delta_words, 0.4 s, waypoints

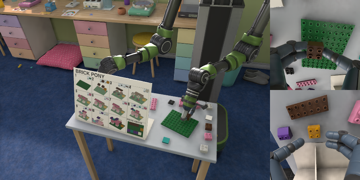R -232 802 909, 0 100 0, 95 0 -32, 43, tips 0 -31 130, 12 30 131, -12 30 131. L 232 807 718, 1 100 2, -59 2 -81, 27, tips 0 22 129, 12 -22 130, -12 -22 130. Base. Camera 848, -3 65 76, 100 5 0

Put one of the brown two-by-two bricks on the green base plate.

R open 1t500499500i500500500m500500500 L right 6 down 16 away 24 tipaway 1 close 15t500494497i500505498m500505498 B500500500
